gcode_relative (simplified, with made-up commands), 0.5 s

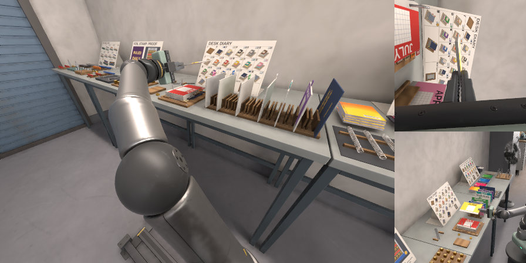R 656 113 173, 72 -69 -1, 15 15 98, 3. Base. Head -9 34. Camera 20 137 256, 82 -12 -56, -15 -99 0

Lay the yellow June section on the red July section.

G91 G1 X36.8 Y38.1 Z-64.0 A7.5 B-7.6 C-0.5 S0.0
